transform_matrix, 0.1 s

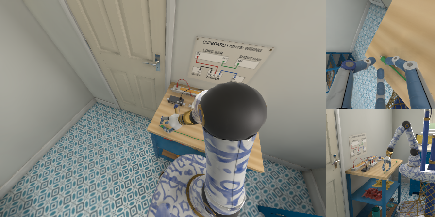R 320 295 46, -1 65 -76, 1 -76 -65, 26, tips 0 -22 146, 18 10 145, -17 10 145. Base. Camera 9 179 661, 55 22 -80, 37 -93 0
matrix: 1.000 0.014 -0.011 0.320 0.018 -0.756 0.655 0.295 0.001 -0.655 -0.756 0.046; gripper: 0.026; thumb: 0.000 -0.022 0.146; index: 0.018 0.010 0.145; middle: -0.017 0.010 0.145
base: 0.000 0.000 0.000

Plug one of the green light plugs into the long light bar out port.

matrix: 1.000 0.014 -0.009 0.321 0.016 -0.739 0.673 0.302 0.003 -0.673 -0.739 0.036; gripper: 0.016; thumb: 0.000 -0.017 0.144; index: 0.011 0.006 0.143; middle: -0.011 0.006 0.143
